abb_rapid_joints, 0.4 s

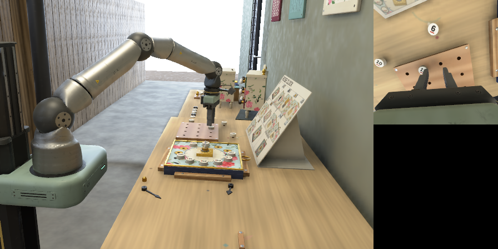R joints -53 53 -14 60 12 68 53, 501 486 60, 0 -1 -100, -22 -98 1, 36. Torso joints 475. Base. Camera 519 -937 453, -8 96 -28, 100 9 3
MoveAbsJ [-53.5,53.2,-14.2,60.1,12.0,68.3,53.1], vmax, fine, tool0;
g_MoveTo 36.1;
Set_torso [475.5];
Set_base [0.0,0.0,0.0];

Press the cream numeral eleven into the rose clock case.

MoveAbsJ [-53.8,60.0,-13.6,48.5,12.2,72.5,55.9], vmax, fine, tool0;
Set_base [0.0,-0.2,0.0];
